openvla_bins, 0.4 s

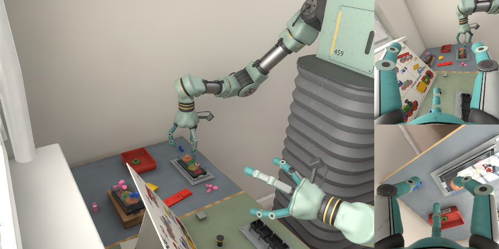R -3 75 1254, 0 88 47, -49 41 -77, 76, tips 0 -46 146, 39 23 146, -40 23 147. L 182 141 787, -75 -26 61, 64 -54 55, 142, tips 0 82 147, 71 -41 147, -71 -41 147. Base. Camera 723, 1 -88 -47

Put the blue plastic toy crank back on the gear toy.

122 135 155 127 129 128 136 128 128 128 128 128 128 128 128 128 128 128 128 128 128 128 255 128 128 128 128 128 128 128 128 128 128 128 128
